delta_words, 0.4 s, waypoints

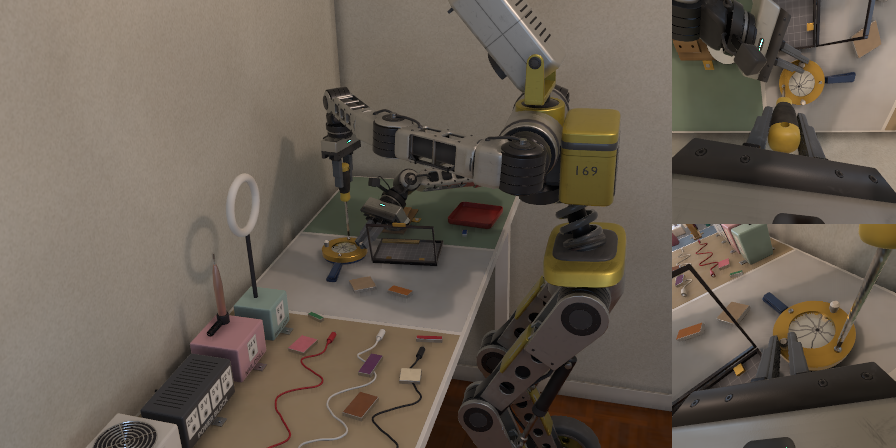R 0 910 1844, -61 50 -62, -72 -1 70, 13. L -38 756 1899, 0 100 0, -55 0 -83, 33. Base. Camera 949, -3 42 91, 100 8 0

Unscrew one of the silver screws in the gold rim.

R right 1 down 8 tipaway 1 tipright 1 close 13 L down 11 near 1 ccw 21 close 33 B500500500
